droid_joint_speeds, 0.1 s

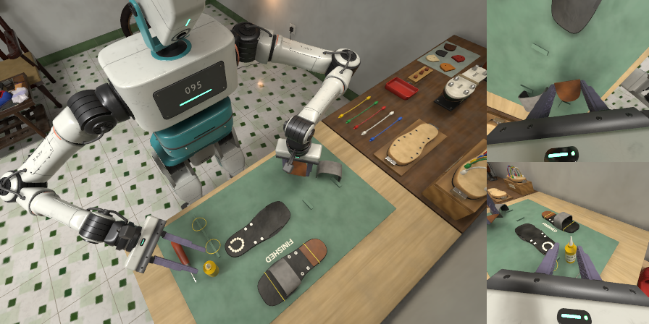R joints -21 62 8 131 -109 39 -4, 445 -227 113, 65 55 -53, 58 -80 -13, 44. L joints 77 44 -84 118 -103 101 19, 386 207 62, 0 17 -99, -80 -59 -10, 64. Torso joints 343. Base. Camera 628 -162 781, -46 28 -85, 59 81 -5

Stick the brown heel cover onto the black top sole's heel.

[0.53, 0.26, -0.32, 0.33, -0.53, 1.09, 1.47, 0.65, -0.07, -0.33, 0.14, -0.31, 0.02, -0.03, 1.09, 0.55, 0.000, 0.000, 0.000, 0.00]
